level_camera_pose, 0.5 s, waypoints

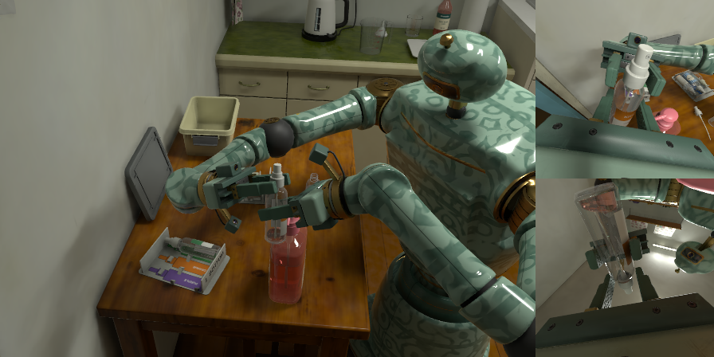R 22 507 653, 83 -40 -39, 51 26 82, 38. L 15 557 640, -80 49 33, 50 26 82, 36. Base. Camera 1618, 1 60 80, 100 -1 0
R505627413583460461551526582038 L504639410420549533550526582036 B500500500

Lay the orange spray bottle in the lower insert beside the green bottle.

R505626413583460461551526582020 L504639410420549533550526583033
